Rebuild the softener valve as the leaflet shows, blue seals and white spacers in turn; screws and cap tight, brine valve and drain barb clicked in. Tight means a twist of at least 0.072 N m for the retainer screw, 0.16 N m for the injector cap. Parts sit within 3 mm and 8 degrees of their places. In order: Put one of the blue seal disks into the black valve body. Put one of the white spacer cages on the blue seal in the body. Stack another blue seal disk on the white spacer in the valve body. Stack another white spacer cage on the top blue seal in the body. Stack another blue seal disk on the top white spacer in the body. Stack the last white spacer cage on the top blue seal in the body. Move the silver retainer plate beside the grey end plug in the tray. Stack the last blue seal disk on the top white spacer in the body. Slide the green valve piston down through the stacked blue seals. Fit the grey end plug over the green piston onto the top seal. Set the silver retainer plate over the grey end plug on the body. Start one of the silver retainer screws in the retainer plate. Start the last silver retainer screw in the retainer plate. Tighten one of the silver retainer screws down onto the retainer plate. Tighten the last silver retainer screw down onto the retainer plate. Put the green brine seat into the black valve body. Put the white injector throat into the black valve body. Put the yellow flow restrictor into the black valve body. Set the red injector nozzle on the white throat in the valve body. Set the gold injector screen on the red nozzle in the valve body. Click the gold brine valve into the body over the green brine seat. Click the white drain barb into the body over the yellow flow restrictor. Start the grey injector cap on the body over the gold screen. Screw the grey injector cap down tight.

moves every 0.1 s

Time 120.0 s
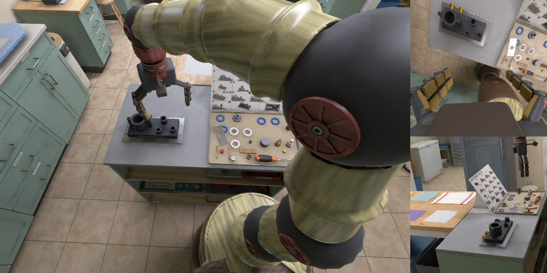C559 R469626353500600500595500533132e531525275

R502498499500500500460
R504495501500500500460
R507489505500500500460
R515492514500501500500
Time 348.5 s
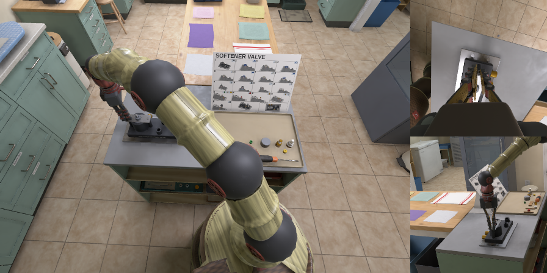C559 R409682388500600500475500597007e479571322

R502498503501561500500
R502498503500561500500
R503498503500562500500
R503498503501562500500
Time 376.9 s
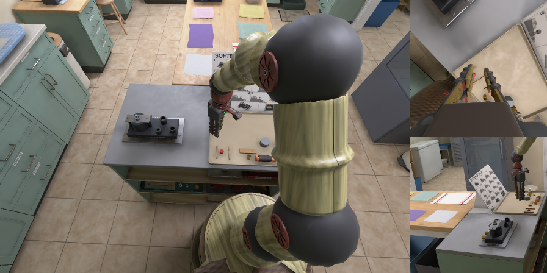C559 R514681370499600500559501581028e533538299

R566504483500522499500
R566505484500522499500
R566505486499522498500
R566506488499521498500
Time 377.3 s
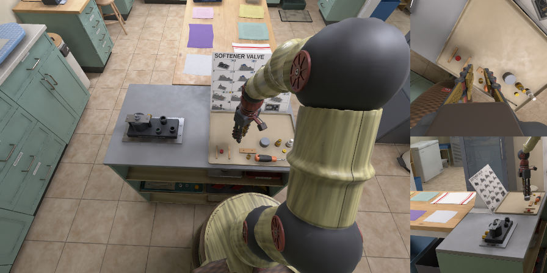C559 R543684364499600500583501556028e541537295

R566507489499520498500
R567509489500519499500
R567510490500517499500
R566512491500516498500
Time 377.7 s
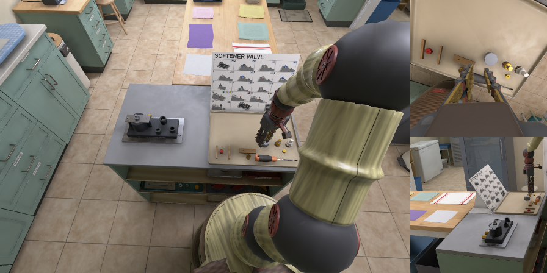C559 R569688360498600500594501534028e550538296

R564514493500513498500
R560516494500510498500
R551517496500506499500
R539518496
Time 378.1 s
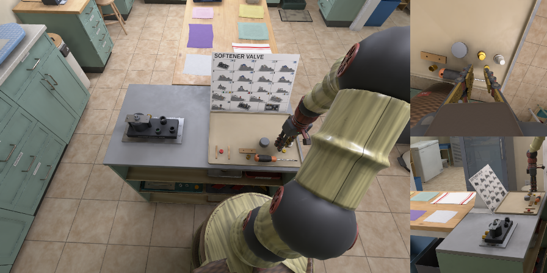C559 R591695358498600500598502522028e561543301

R525517497
R513515498
R504509499
R501502500
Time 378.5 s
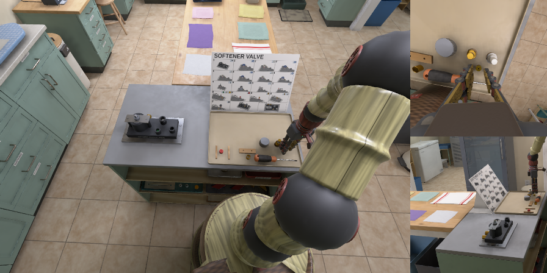C559 R596701357499600500598501522028e566547305

hold
R500498499500500499500
hold
hold
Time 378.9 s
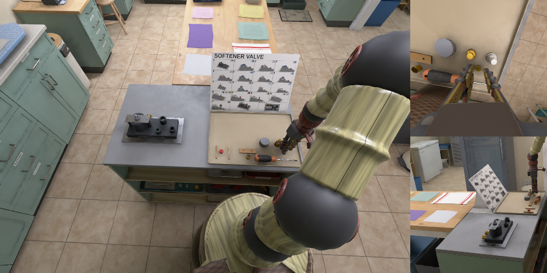C559 R596701357500600500598500522027e566547305

hold
hold
hold
R498498499
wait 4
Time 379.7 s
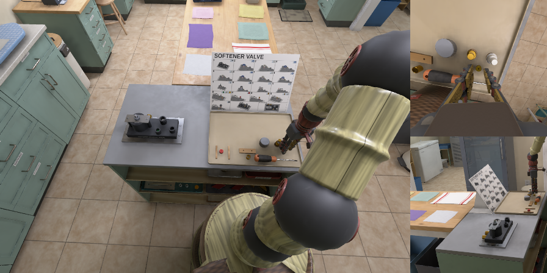C559 R596700357500600500598500522028e566547305

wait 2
R499506500
R499512501
R499514501
R499509500
